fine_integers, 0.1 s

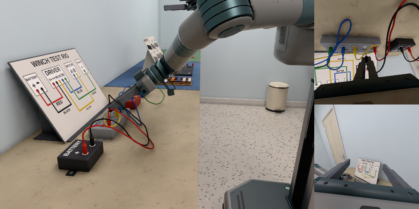R 592 -117 1267, 75 66 -7, 63 -73 -25, 128. L 735 347 900, 77 27 -58, -33 94 0, 10. Camera 410 1128 1187, 20 -93 -32, -98 -21 0
59162,-11700,126665,-18694,-4470,-15759,12800,73529,34712,90050,-3715,21639,1879,991

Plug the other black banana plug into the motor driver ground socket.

59135,-11670,126683,-18682,-4480,-15776,12800,73035,34539,88631,-3738,21760,1821,0
